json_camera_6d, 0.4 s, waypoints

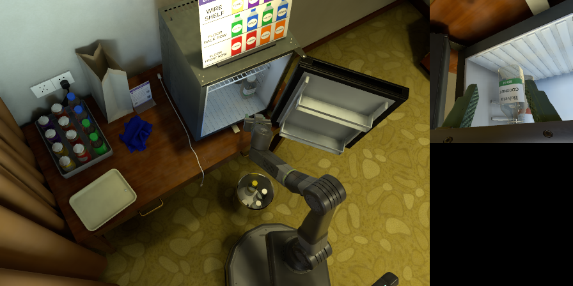R 175 -115 1614, -3 -42 91, -100 -7 -6, 57. Base. Camera 2343, 9 -38 -92
{"arm": {"position": [0.175, -0.115, 1.614], "rotation": [-0.087, 0.904, 0.419, -0.996, -0.067, -0.061], "gripper": 0.057}, "base": [0.000, 0.000, 0.000]}

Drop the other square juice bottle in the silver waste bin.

{"arm": {"position": [0.148, -0.227, 1.592], "rotation": [-0.157, 0.665, 0.730, -0.971, -0.237, 0.008], "gripper": 0.057}, "base": [0.000, 0.000, 0.000]}
